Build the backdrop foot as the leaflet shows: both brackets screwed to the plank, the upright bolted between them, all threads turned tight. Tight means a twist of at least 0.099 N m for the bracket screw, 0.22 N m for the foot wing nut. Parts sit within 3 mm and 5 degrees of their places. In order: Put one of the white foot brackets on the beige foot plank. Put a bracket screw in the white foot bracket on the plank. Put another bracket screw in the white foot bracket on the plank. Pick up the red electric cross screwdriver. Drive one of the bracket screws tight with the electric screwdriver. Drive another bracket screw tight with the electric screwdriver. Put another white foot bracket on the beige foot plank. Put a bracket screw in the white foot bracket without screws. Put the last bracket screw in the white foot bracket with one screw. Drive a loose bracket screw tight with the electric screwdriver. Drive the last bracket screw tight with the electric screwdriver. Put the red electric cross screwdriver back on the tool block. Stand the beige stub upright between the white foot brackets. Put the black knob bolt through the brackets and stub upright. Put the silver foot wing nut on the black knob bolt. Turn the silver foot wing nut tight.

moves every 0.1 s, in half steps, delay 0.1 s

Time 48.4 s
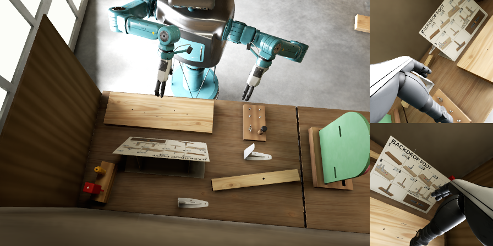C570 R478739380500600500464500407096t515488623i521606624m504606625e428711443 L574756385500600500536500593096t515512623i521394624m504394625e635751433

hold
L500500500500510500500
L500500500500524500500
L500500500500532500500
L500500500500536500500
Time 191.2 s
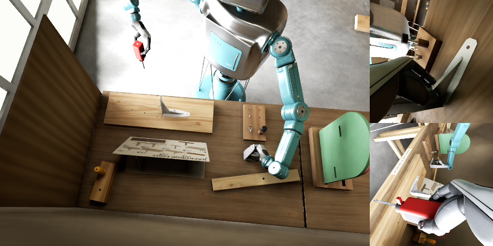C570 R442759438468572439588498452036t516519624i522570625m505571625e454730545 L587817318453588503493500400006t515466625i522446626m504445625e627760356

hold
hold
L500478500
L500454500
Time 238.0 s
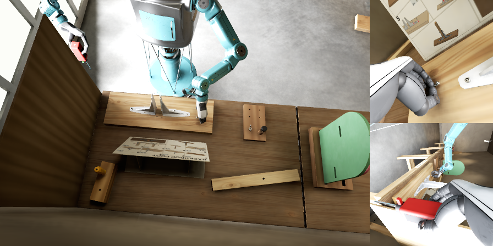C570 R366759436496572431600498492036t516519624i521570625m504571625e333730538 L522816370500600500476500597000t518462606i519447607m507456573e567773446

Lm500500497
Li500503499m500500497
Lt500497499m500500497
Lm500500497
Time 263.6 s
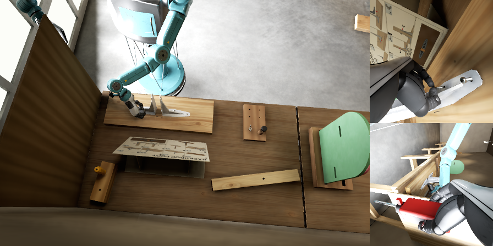C570 R339759441496572431600499493036t515519625i521569625m504570625e305730543 L445808376554581522470494595000t518464606i519445608m506455565e466766438

hold
Rt503534489i500479493 L501502501
L503502500e506494494
L504502499e507492493
L504502499e507496493
Le504498496
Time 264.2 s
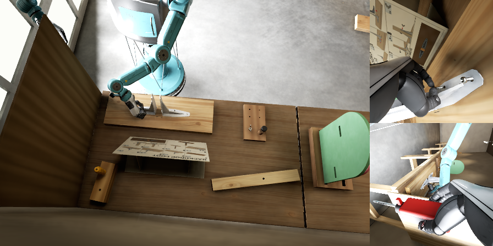C570 R339759441496572431600499493036t515519625i522569625m504571625e305730543 L446809375554581522470494595000t518464606i519445608m506455565e467765437

L500502500
hold
L500502500e501494496
L500504500e504494493
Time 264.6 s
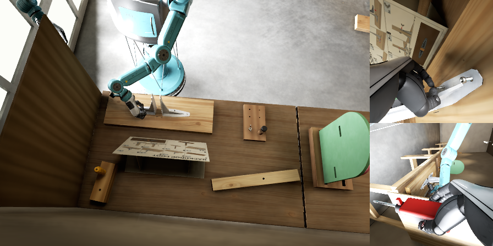C570 R339759441496572431600499493036t515519625i522569625m504571625e305730543 L446809375554581522470494595000t518464606i519445608m506455565e468765436

L501504499e503494494
L501506499t501496499e500496497
Li500504498e500496497
L501506501t502495498m500500499
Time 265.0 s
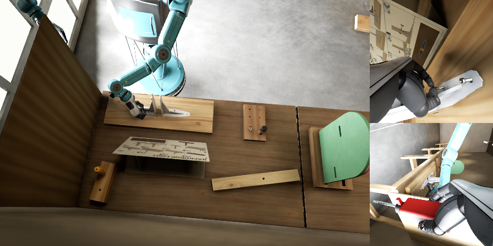C570 R339759441496572431600499493036t515519625i522569625m504571625e305730543 L446809375554581522470494595000t517464606i519445608m506455565e468763435

Lt502494497i501505497m500500498
Lt502493497
Li501506497
Lm500500499
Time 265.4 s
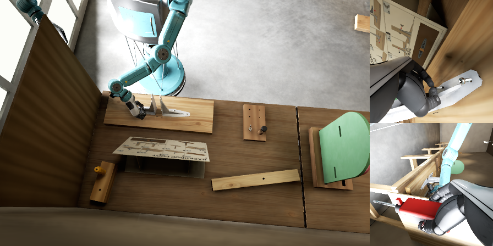C570 R339759441496572431600498493036t515519625i522569625m504571625e305730543 L446810375554581522470495595000t518464606i519445608m506455564e468763435

hold
Rt504534490
L501500501e503494494
Le504492493
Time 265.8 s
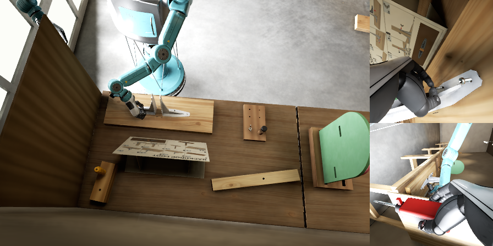C570 R339759441496572431600498493036t516519625i522569625m504571625e305730543 L446810375554581522470494595000t518464606i519445608m507455563e468763435

L501498499
L500498500t501495498i501505497
L499498501t500497499i500503498
L499498501i501503498m500500501e501492496
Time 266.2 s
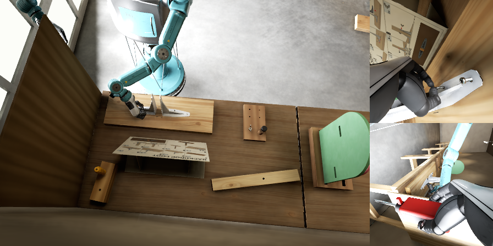C570 R339759441496572431600498493036t516519625i522569625m504570625e305730543 L446809375554581522470494595000t519464606i519445608m507455563e469762434

Lm500500502e501492496
hold
hold
hold
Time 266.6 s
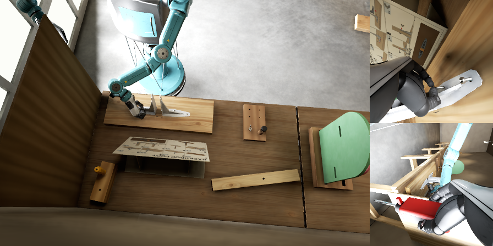C570 R339759441496572431600499493036t516519625i522569625m504570625e305730543 L446809375554581522470494595000t518464607i519445608m507455565e469761434

hold
L500500500
L500502500e500492494
L500504500e500490494
Le501492496
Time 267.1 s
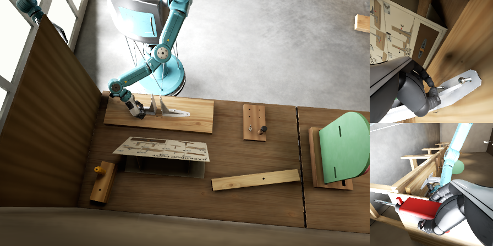C570 R339759441496572431600498493036t516519625i522569625m504570625e305730543 L445809375554581522470494595000t518464607i519445608m507455565e469760434

L500504500
Lm500500501
Li500504498
L501504501t501496499
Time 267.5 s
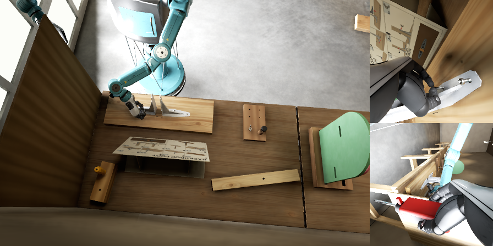C570 R339759441496572431600498493036t516519625i522569625m504570625e305730543 L445809375554581522470494595000t518464606i519445608m507455565e469759433

Lt501495498i501505497m500500499
Lm500500498
Lt501494497i501506496
L501502501t501493497i501507496m500500498
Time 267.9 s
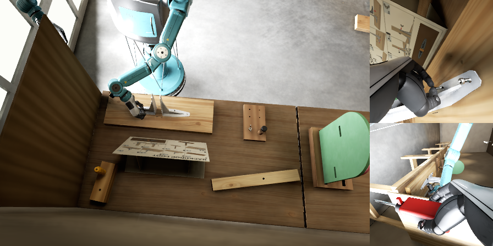C570 R339759441496572431600498493036t516519625i522569625m504570625e305730543 L445810375554581522470494595000t518464606i519445608m507455564e469759433

L501500501e503492494
L500498500e501488493
L501498499t501494498i501506497e500492494
Lt501497499i501504498
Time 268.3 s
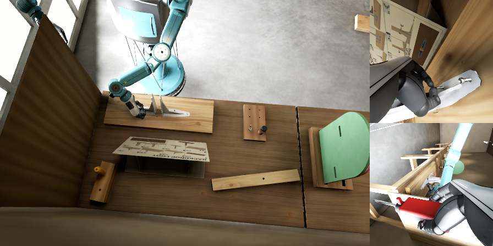C570 R339759441496572431600498493036t516519625i522569625m504570625e305730543 L445809375554581522470494595000t518464607i519445608m507455563e470758432

Li501503498m500500501
L500500500m500500502
hold
L500502500m500500502
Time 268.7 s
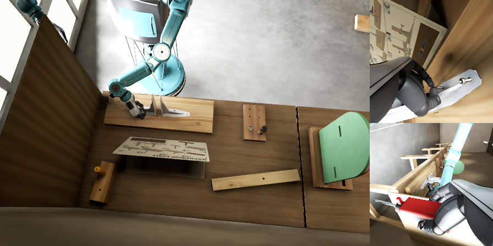C570 R339759441496572431600499493036t516519625i522569625m504570625e305730543 L446809375554581522470494595000t519464607i519445608m507455564e470757432

L500504500
hold
L500506500
Lt500496498i500504498
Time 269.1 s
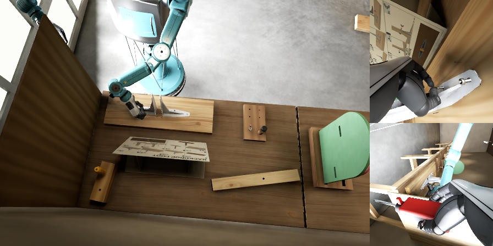C570 R339759441496572431600499493036t516519625i522569625m504570625e305730543 L445809375554581522470494595000t518464607i519445608m507455565e470757432

Lt500495498i500505498m500500499
L501504501501500499500i501505497m500500498
Lt501494497i501506497
Lt501493497i501507496
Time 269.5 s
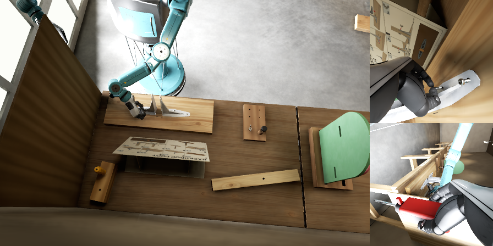C570 R339759441496572431600499493036t516519625i522569625m504570625e305730543 L445810375554581522470494595000t518464606i519445608m507455564e469757432

Lm500500499
L503500500
L503496500
L501494499t501494497i501506497
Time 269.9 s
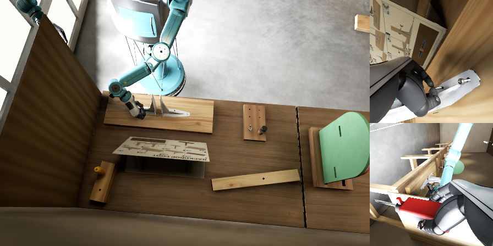C570 R339759441496572431600498493036t516519625i522569625m504570625e305730543 L445809375554581522470494595000t518464607i519445608m507455563e469757432

L500492500t501496498i501504498
L499494499t501497499i501503498m500500501
L500498497m500500502
L500500494e497490497
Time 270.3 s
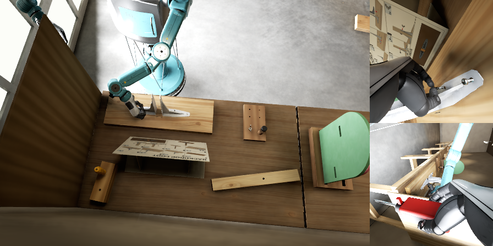C570 R339759441496572431600499493036t516519625i522569625m504570625e305730543 L446808375554581522470494595000t518464607i519445608m507455563e469757432

L500500494m500500502e497488497
L500502497e497490497
L500504500e499494499
L500504500e500496500
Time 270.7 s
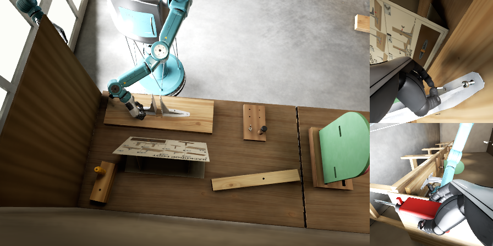C570 R339759441496572431600499493036t516519625i522569625m504570625e305730543 L445809374555581522470494595000t518464607i519445608m507455566e468755432

Le500496500
L500502500
Rt502534489
hold
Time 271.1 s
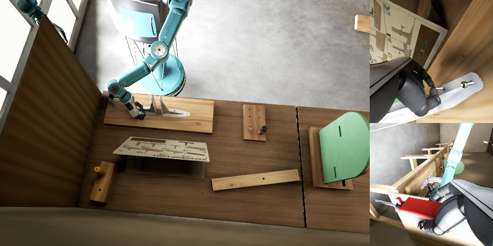C570 R339759441496572431600499493036t516519625i522569625m504570625e305730543 L445809374554581522470494595000t518464607i519445608m507455566e468754432

hold
L503496500500500503500
L503492500499500504500
L501494501497498508500t500496498
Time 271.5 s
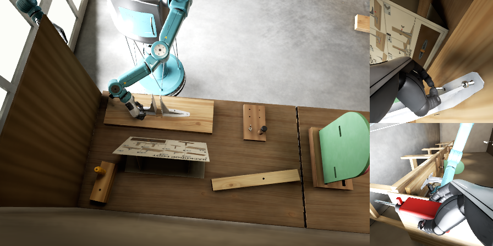C570 R339759441496572431600498493036t516519625i522569625m504570625e305730543 L446808374553582522470494595000t519464607i519445608m507455566e470754431

L501496504497496514500
L503498506499498516500
L504498504499498516500
L503498503496496516500
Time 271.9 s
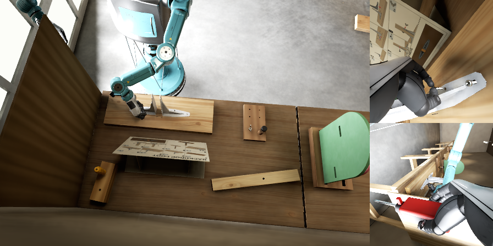C570 R339759441496572431600498493036t516519625i522569625m504571625e305730543 L446808375544588521469492595000t518464607i519445608m507455566e478755429

L501500504496496516500
L501500504499498516500
L503498503499498513500
L503498503499498507500
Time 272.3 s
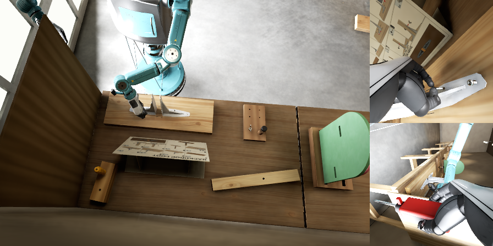C570 R339759441496572431600498493036t516519625i522569625m504570625e305730543 L446808375534592520468491594000t518464607i519445608m507455566e483756428

hold
hold
hold
L500502500
L499506499
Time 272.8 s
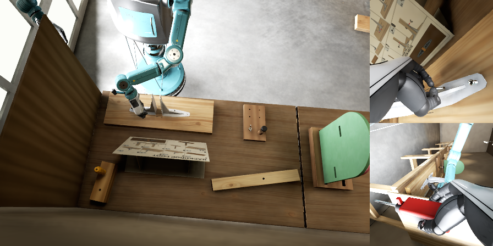C570 R339759441496572431600499493036t516519625i522569625m504570625e305730543 L446808376532593520468491594000t518464607i519445608m507455566e485757428

L500506500
L500504500
L503504500
hold
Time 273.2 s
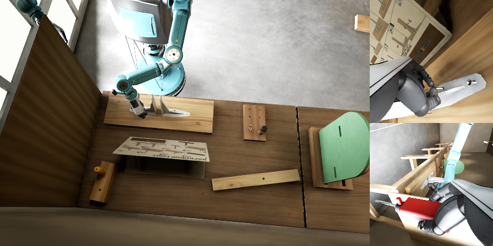C570 R339759441496572431600499493036t516519625i522569625m504570625e305730543 L445809376532593520468491594000t518464607i519445608m507455566e484757428

hold
L500502500
hold
L500502500
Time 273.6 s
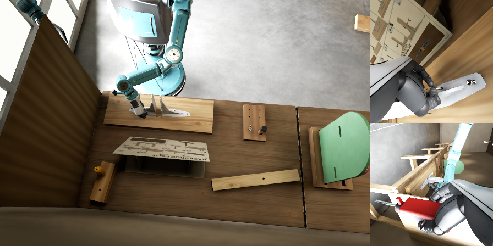C570 R339759441496572431600499493036t516519625i522569625m504571625e305730543 L446809376532592520468491594000t518464607i519445608m507455566e484757428

hold
hold
L499500501
L497500500
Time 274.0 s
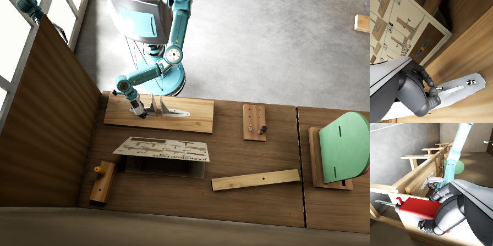C570 R339759441496572431600499493036t516519625i522569625m504570625e305730543 L446809376532593520468491594000t518464607i519445608m507455566e484757428

L497500500
L497500500
hold
hold
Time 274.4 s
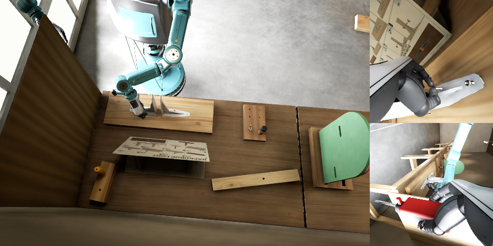C570 R339759441496572431600499493036t516519625i522569625m504571625e305730543 L445810376532592520468491594000t518464607i519445608m507455566e484757428

L500502500
hold
L500504500
Li500502499
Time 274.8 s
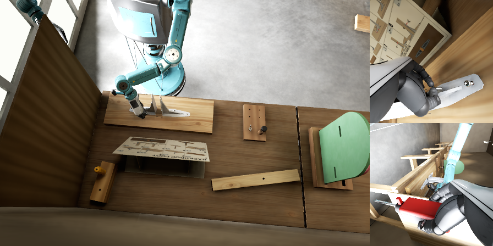C570 R339759441496572431600499493036t516519625i522569625m504571625e305730543 L445810375532593520468491594000t518464607i519445608m507455566e483757428

L501506501t501496497
Lt501495497i500503499
Li500504499m500500499
Lt501494497i501505498m500500498
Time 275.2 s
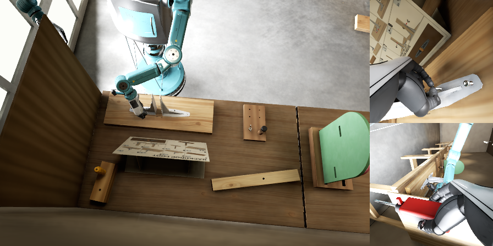C570 R339759441496572431600498493036t516519625i522569625m504570625e305730543 L445810376532593520468491594000t518464606i519445608m507455566e483758428

Lt501493497
Lt501492496i501506497m500500498
Li501506498
L501502501
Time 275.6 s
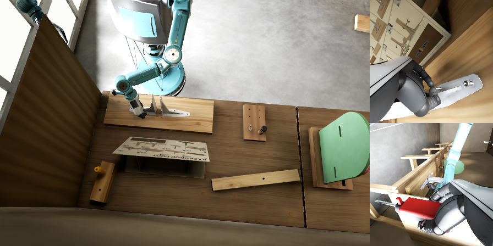C570 R339759441496572431600498493036t516519625i522569625m504570625e305730543 L445810376532593520468491594000t518464606i519445608m507455563e483758428

L501500501
L501500501
L500500503
Lt501493497i501505498
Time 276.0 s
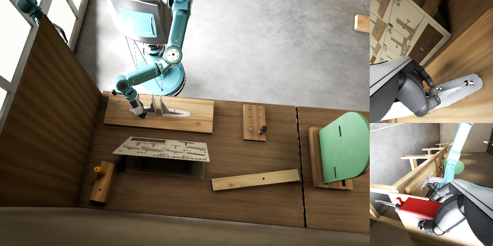C570 R339759441496572431600498493036t516519625i522569625m504570625e305730543 L445810376532593520468491594000t518464607i519445608m507455563e484758428

L500500503t501495498i500503499
L500500503t501496498m500500501
Lm500500502
L500500500
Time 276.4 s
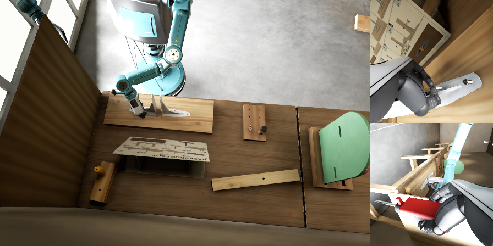C570 R339759441496572431600499493036t516519625i522569625m504570625e305730543 L445810376532593520468491594000t519464607i519445608m507455563e484758428

L500500497m500500502
L499500496
L499500496
hold
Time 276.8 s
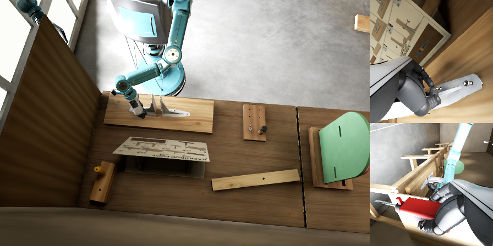C570 R339759441496572431600499493036t516519625i522569625m504570625e305730543 L445810375532592520468491594000t519464607i519445609m507456565e483757428

hold
L500500503
hold
L500500503
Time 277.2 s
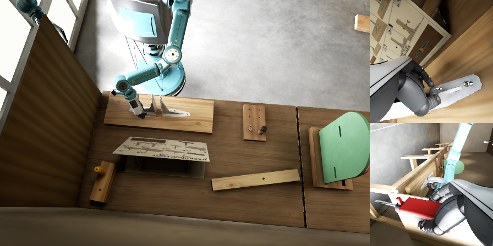C570 R339759441496572431600499493036t516519625i522569625m504570625e305730543 L444810376532593520468491594000t519464607i519445609m507456566e483757428

L499500504
hold
hold
hold
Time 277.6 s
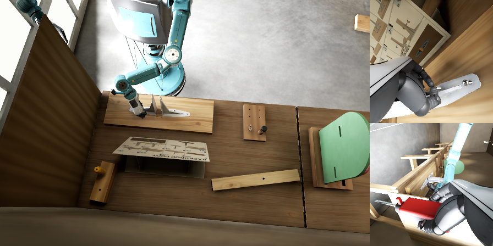C570 R339759441496572431600499493036t516519625i522569625m504570625e305730543 L444810376532593520468491594000t519464607i519445609m507456566e483758428

L500500497
hold
L499500496
hold
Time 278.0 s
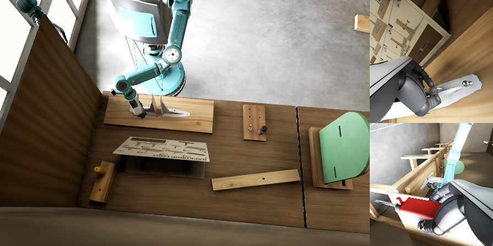C570 R339759441496572431600499493036t516519625i522569625m504570625e305730543 L444810376532592520468491594000t519464607i519445609m507456566e483757428

Lt499497498i501503498
hold
hold
L501500501500500506500
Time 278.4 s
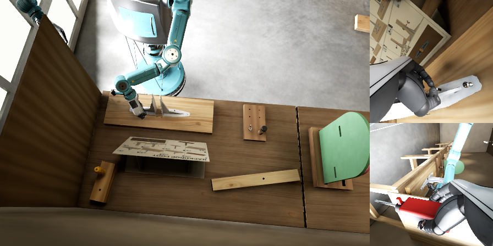C570 R339759441496572431600499493036t516519625i522569625m504570625e305730543 L444810375532593520468491594000t518464607i519445608m507455566e482757428

L504500501499500510500
L506500500499500516500
L507500501499500518500
L507500501499500518500e541502498
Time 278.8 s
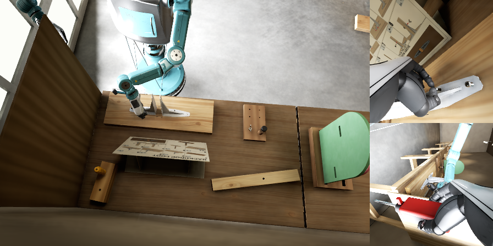C570 R339759441496572431600498493036t516519625i522569625m504570625e305730543 L445810375523596519469489594000t518464606i519445608m507455566e489759428

L507500501499500521500
L506500500499500521500
L507500501500500520500
L506500500499500518500
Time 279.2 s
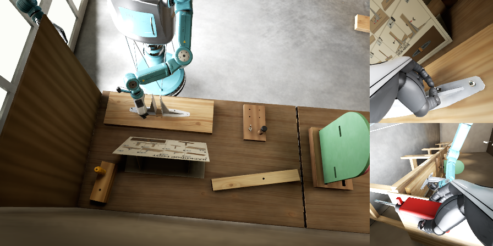C570 R339759441496572431600498493036t516519625i522569625m504571625e305730543 L445810376510598518471486595000t518464606i519445608m507455566e496760428

L506502500499500516500
L506500500499500513500
L503500500500500508500
hold
